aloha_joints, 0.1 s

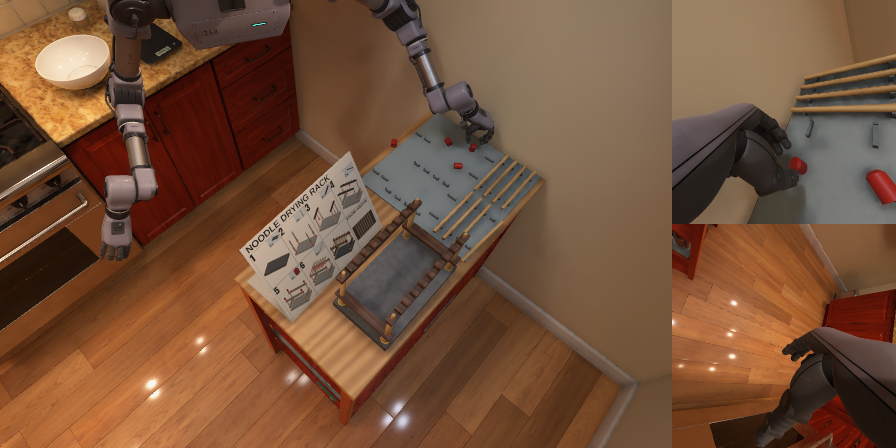R joints -17 23 97 -5 -69 0, 299 -494 45, -40 -46 -79, 91 -8 -41, 96, tips 15 -12 123, 26 105 124, 5 106 125, -16 106 122, -40 102 103. L joints -27 52 74 12 -44 93, 249 729 60, 0 0 -100, -24 -97 0, 30, tips 15 -24 124, 22 -69 125, 5 -69 125, -11 -40 66, -27 -38 59. Torso joints 692. Base. Camera 1091 -29 1204, -49 14 -86, 28 96 0
[-0.479, 0.908, 1.292, 0.211, -0.773, 1.628, 0.31, 0.015, -0.024, 0.124, 0.022, -0.069, 0.125, 0.005, -0.069, 0.125, -0.011, -0.040, 0.066, -0.027, -0.038, 0.059, -0.297, 0.402, 1.700, -0.091, -1.203, 0.005, 1.00, 0.015, -0.012, 0.123, 0.026, 0.105, 0.124, 0.005, 0.106, 0.125, -0.016, 0.106, 0.122, -0.040, 0.102, 0.103, 0.692, 0.000, 0.000, 0.000]

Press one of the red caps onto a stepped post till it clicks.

[-0.462, 0.893, 1.275, 0.202, -0.769, 1.615, 0.31, 0.015, -0.023, 0.124, 0.023, -0.069, 0.125, 0.005, -0.069, 0.125, -0.011, -0.040, 0.066, -0.027, -0.038, 0.059, -0.297, 0.403, 1.700, -0.090, -1.203, 0.005, 1.00, 0.015, -0.012, 0.123, 0.026, 0.105, 0.124, 0.005, 0.106, 0.125, -0.016, 0.106, 0.122, -0.040, 0.102, 0.103, 0.692, 0.000, 0.000, 0.000]
